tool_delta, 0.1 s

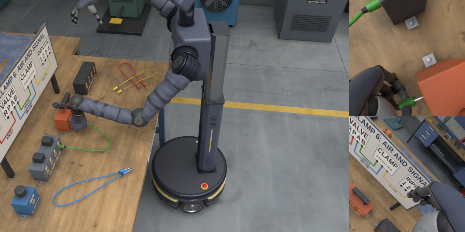R -402 837 1424, 0 100 0, -100 0 -8, 96, tips 15 -12 123, 21 106 124, 4 106 125, -13 107 122, -28 104 102. L -514 1331 1250, -16 70 70, 3 -70 71, 1, tips 17 -35 105, 19 -57 107, 6 -45 62, -10 -42 56, -22 -42 51. Base. Camera 1366, 0 72 70, 100 0 0

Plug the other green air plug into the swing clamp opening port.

R499502501500500500500 L508501502498500506499t505484491i503516490m500501501r500499500l500500500 B500500500
